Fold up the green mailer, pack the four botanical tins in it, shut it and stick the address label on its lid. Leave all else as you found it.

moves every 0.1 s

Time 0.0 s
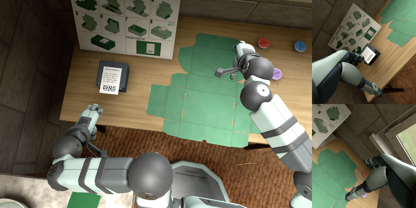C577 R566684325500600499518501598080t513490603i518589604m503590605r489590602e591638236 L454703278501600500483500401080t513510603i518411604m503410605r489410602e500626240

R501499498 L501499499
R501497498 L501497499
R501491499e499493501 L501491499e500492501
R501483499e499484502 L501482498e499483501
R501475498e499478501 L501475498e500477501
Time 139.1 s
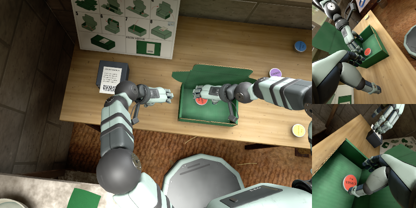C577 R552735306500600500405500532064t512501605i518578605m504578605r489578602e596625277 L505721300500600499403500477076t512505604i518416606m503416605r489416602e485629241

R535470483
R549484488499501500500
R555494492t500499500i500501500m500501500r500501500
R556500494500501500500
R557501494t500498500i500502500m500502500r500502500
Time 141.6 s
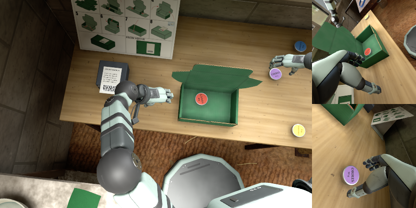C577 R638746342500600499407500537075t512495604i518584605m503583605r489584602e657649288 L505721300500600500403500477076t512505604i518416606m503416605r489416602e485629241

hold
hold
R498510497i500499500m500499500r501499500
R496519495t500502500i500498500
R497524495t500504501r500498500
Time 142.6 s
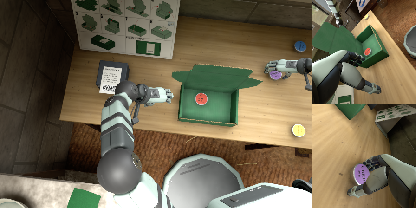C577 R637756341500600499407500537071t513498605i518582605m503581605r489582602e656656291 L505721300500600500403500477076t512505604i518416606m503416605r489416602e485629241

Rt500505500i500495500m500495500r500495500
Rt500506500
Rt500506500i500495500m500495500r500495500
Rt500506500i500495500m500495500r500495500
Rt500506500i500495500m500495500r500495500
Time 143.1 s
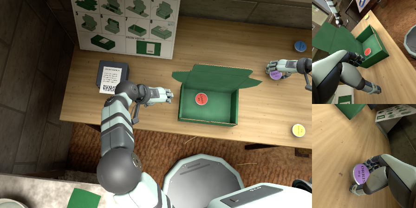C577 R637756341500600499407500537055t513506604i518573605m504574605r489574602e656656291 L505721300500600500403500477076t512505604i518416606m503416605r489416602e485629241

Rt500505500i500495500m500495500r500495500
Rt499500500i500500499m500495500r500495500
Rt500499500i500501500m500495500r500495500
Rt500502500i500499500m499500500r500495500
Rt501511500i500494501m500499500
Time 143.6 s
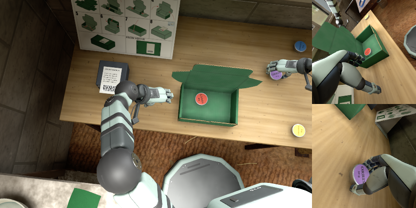C577 R637756341500600499407500537052t513507604i518572605m503571605r489567602e656656291 L505721300500600499403500477076t512505604i518416606m503416605r489416602e485629241

Rt501520498i500489499m500497499
Rt501523497i500487499m500494499
hold
Rt501522496i499485499m500492499r500498500
hold
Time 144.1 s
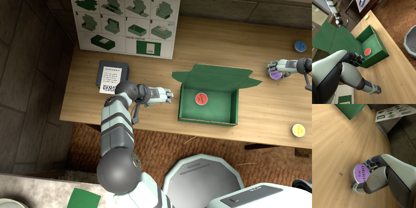C577 R637756341500600499407500537048t512510604i518571605m503571605r489565602e656656291 L505721300500600499403500477076t512505604i518416606m503416605r489416602e485629241

Rr500499500
hold
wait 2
R501477499
R500454499
R499442498
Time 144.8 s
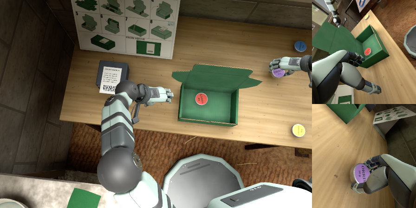C577 R637747341500600500407500537047t512511604i518571606m503571605r489565602e656649289 L505721300500600499403500477076t512505604i518416606m503416605r489416602e485629241

R499446492
R493456480
R486470466
R481484455
R479494450500499500500
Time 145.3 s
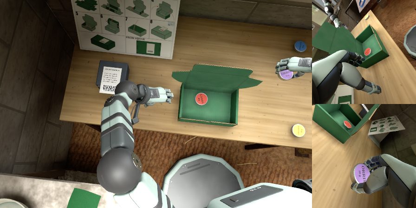C577 R631727328500600500407500538047t512511604i518571606m503571605r489565602e651627279 L505721300500600499403500477076t512505604i518416606m503416605r489416602e485629241

R478500448
R478501448
R476501449500499500500
R473500453500498500500
R463500464
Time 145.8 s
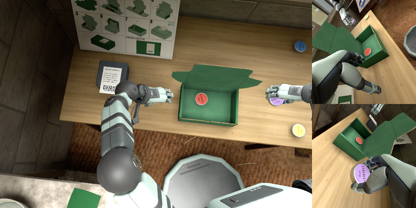C577 R618727302500600501407500536047t512511604i518571606m503571605r489565602e643616272 L505721300500600499403500477076t512505604i518416606m503416605r489416602e485629241

R454500477
R448500489499499501500
R446500497
R445500500t502521496i499485498m501491499
R444500501500499500500
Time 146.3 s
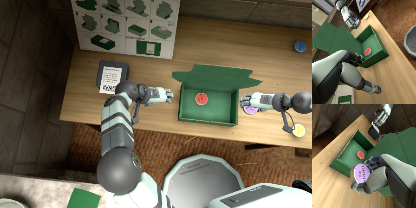C577 R591727297500600500406500535047t513511604i518571606m503571605r489565602e625614273 L505721300500600499403500477076t512505604i518416606m503416605r489416602e485629241

R444499500
R445499500500499501500
R446499500500499501500
R445500500
R445504500
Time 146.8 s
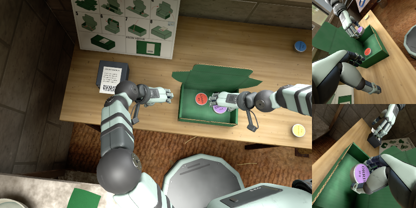C577 R565727297500600499406501533047t513510604i518571605m503570605r489565602e602616270 L505721300500600500403500477076t512505604i518416606m503416605r489416602e485629241

R449511500e471518504
R465527500e481528519
R482543501e490539532
R494551501e491546534
R500549501
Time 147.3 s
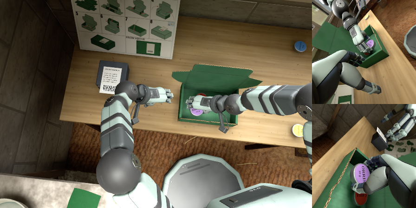C577 R545743297500600499406500533047t513510604i518571605m503570605r489565602e593630279 L505721300500600499403500477076t512505604i518416606m503416605r489416602e485629241

R502538499
R502525498
R502512499
R502504499
hold
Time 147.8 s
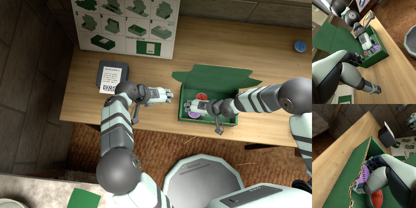C577 R545755297500600499406500533047t513510604i518571605m503570605r489565602e591641284 L505721300500600500403500477076t512505604i518416606m503416605r489416602e485629241

hold
Rt500511499i499493500m501496500
Rt500501500i500499500m500499500
Rt500499500i500501500m500501500r500501500
hold
Ri500501500m500501500r500502500
Rt500499500i500501500m500501500r500502500
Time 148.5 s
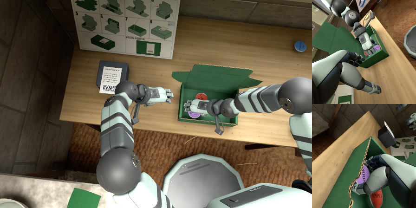C577 R545755297500600499406500533052t513507604i518573605m503572605r489566602e591641284 L505721300500600499403500477076t512505604i518416606m503416605r489416602e485629241

Rt500495500i500505500m500505500r500506500
Rt500491500i500508500m500509500r500511500
Rt500494500i500505500m500507500r500510500
Ri500501500m500503500
R501488499t500501500i500498500m500499500
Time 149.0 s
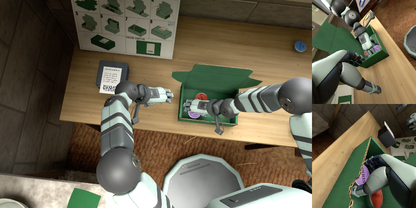C577 R545755297500600499406500533066t513500604i518579605m503579605r489577602e591641284 L505721300500600499403500477076t512505604i518416606m503416605r489416602e485629241

R501466499t500501500
R503450499
R505444499
R516452499
R532463499
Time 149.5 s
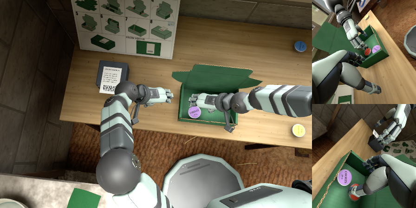C577 R549731297500600500406500533064t513501604i518578605m503578606r489578602e598622274 L505721300501600500403500477076t512505604i518416606m503416605r489416602e485629241

R547478499
R554491499
R556498498r500501500
R557501498
R558501498t500499500i500501500r500501500
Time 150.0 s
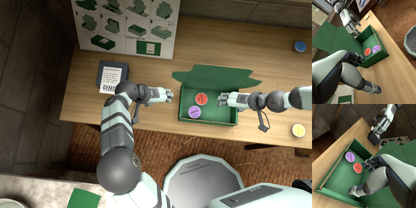C577 R577727297500600499406500533064t513501604i518578605m503578606r489578602e620615274 L505721300501600499403500477076t512505604i518416606m503416605r489416602e485629241

R558500498
R557500498i500501500m500501500r500501500
R557501498t500499500
R556501500t500499500i500501500r500501500
R556500503t500499500
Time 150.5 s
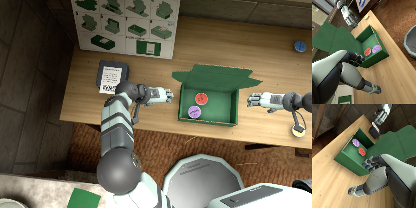C577 R606727297499600500406499533067t513499604i518579606m503579606r489579602e643615271 L505721300501600499403500477076t512505604i518416606m503416605r489416602e485629241

R552500509500501499500t500499500i500501500m500501500r500501500
R544500517500504499500
R533500521500510500500t500499500i500501500r500501500
R522500521500515500500
R516500519500518500500m500501500
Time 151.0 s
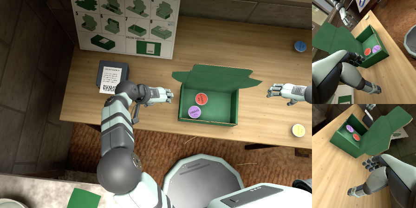C577 R623727306499600499412500547069t512498604i518580606m503580606r489580602e654617267 L505721300500600499403500477076t512505604i518416606m503416605r489416602e485629241

R514500518500520499500
R514500518500520500500i500501500r500501500
R514500518501520500500
R514501518501519500500t500499500
R514500518500519500500
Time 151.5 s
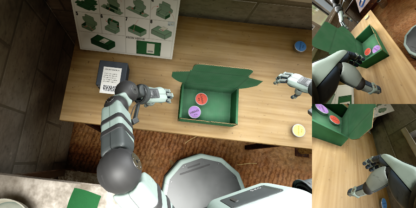C577 R629727315500600500432500573070t512498604i518581605m503581606r489581602e655618267 L505721300500600500403500477076t512505604i518416606m503416605r489416602e485629241

R514500518500519500500m501501500
R513500518500520500500
R514500518500520500500m500501500r500501500
R514500518500519500500
R514500518501519500500i500501500
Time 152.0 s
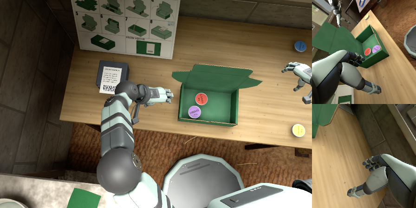C577 R636727326500600499464500593072t512497604i518581605m503582606r489582602e652618269 L505721300500600500403500477076t512505604i518416606m503416605r489416602e485629241

R514500518501519500500
R514500518500519500500
R514500518500519500500
R514500518500520500500t500499500m500501500
R513500518500519500500
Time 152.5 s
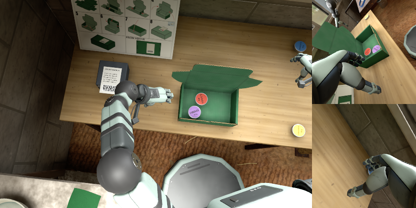C577 R643727336499600500499500600073t512496604i518582605m503582606r489582602e646619273 L505721300500600500403500477076t512505604i518416606m503416605r489416602e485629241

R514500518500519500500r500501500
R514500518500520500500
R514500518500520500500
R514500518501519500500
R514500518501519500500i500501500m500501500
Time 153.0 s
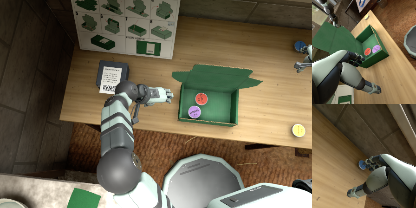C577 R649727345499600500530500595073t512496604i518582605m503582606r489583602e639622279 L505721300500600500403500477076t512505604i518416606m503416605r489416602e485629241

R514500518500519500500
R514500519500519500500t500499500r500501500
R514500520500519500500
R519500525500514499500
R525501535500507500500
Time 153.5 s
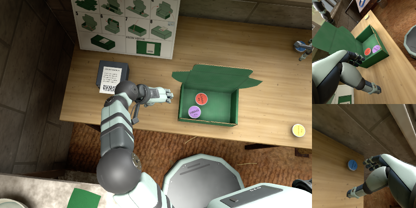C577 R656727356500600500559500581075t512495604i518583605m503583606r489584603e635628285 L505721300500600500403500477076t512505604i518416606m503416605r489416602e485629241

R530509540
R528522538
R521536529
R514546518
R508541508
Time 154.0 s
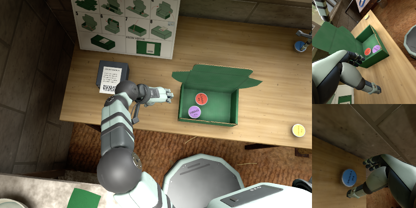C577 R668743374499600499560501580075t512495604i518583605m503583606r489584602e639651295 L505721300500600499403500477076t512505604i518416606m503416605r489416602e485629241

R504521502
R501505499
hold
hold
hold
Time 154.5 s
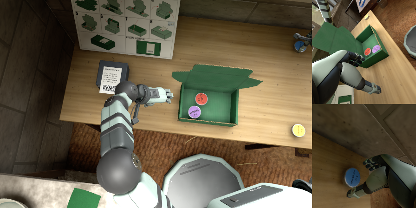C577 R668746374499600500560500580075t512495604i518583605m503583606r489584602e639656296 L505721300501600500403500477076t512505604i518416606m503416605r489416602e485629241

R500510501t500501500r500499500
R500519501t500502500i500499500m500499500
R500525500t500505501i499498500
R501523499t500511502i499494501m500497500
R501514498t500502500i500499500m501500500r500499500
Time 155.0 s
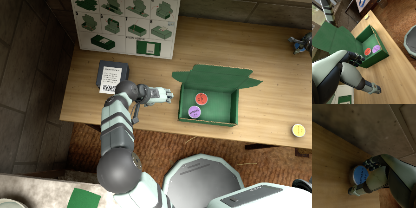C577 R668756375499600500560501580065t512502606i517580606m503581606r489583602e639664298 L505721300500600499403500477076t512505604i518416606m503416605r489416602e485629241

Rt500497500m500500499
R500500499t500494499
Rt500499499i500500499m500499500
Rt500502500i500496500m500495501r500496500
Rt500503500i500495500m500494501
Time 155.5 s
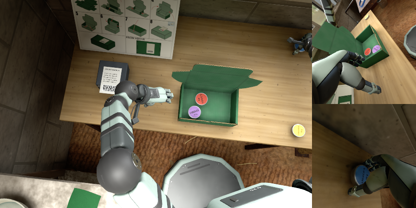C577 R668756375499600500560500580066t512499605i518578605m503579605r489580602e639665298 L505721300500600500403500477076t512505604i518416606m503416605r489416602e485629241

Rt500504500i500494500m500495500r500496500
Ri500495500m500495500r500496500
Rt500503500i500495500m500495500r500496500
Rt500503500i500495500m500495500r500496500
Rt500503500i500495500m500495500r500496500
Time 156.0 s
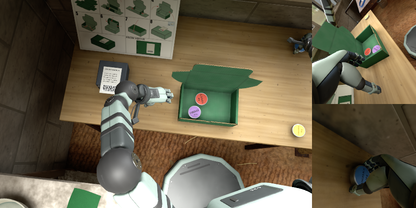C577 R668756375499600500560500580055t512504605i518571605m503572606r489575602e639665298 L505721300500600499403500477076t512505604i518416606m503416605r489416602e485629241

Rt500503500i500495500m500495500r500495500
Rt500498500i500495500m500495500r500495500
Rt500503500i500498500m500499500r500494500
Rt501514499i500495499m500498499r500494500
Rt501523498i500492499m500497499
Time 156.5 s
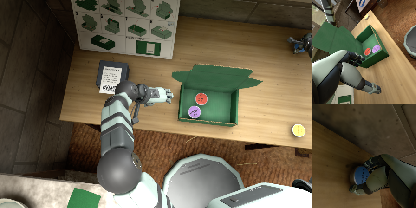C577 R668756375499600500560500580049t513506605i518567605m503569605r489565602e639665298 L505721300500600499403500477076t512505604i518416606m503416605r489416602e485629241

Rt501523498i500490499m500494499
Rt501522497i499486498m500491498r500498500
Ri499485498m500490498r501496499
hold
hold
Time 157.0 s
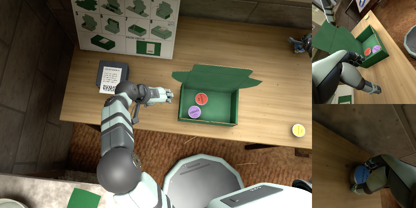C577 R668756375499600500560500580048t513507605i518567605m503568605r490563602e639665298 L505721300500600499403500477076t512505604i518416606m503416605r489416602e485629241

hold
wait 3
R501478498
R501455498
R500443498
R499446494
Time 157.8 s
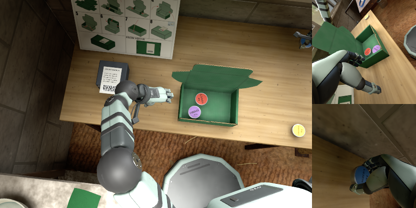C577 R668741375499600500560500580047t513507605i518567605m503568605r490563602e639653296 L505721300500600499403500477076t512505604i518416606m503416605r489416602e485629241

R493456482
R486468469t500523497i500487498r500498500
R481483460500496500500
R479493457500491500500
R481499459500486500500
